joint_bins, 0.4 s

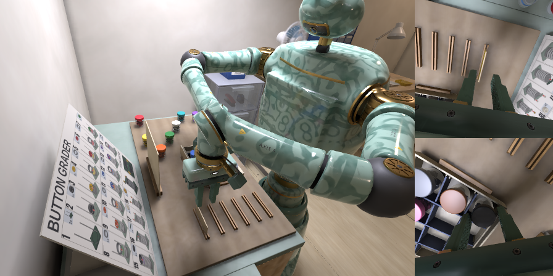R joints 99 11 -102 95 -118 93 -75, 447 2 64, 0 0 -100, 76 65 0, 45. L joints 95 32 -84 90 125 -115 2, 531 157 129, 0 0 -100, 100 -7 0, 26. Torso joints 305. Base. Camera 729 470 552, -42 -72 -55, -89 45 9

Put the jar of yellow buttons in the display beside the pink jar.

141 157 128 145 136 132 112 120 128 128 128 128 128 128 128 60 128 128 128 128
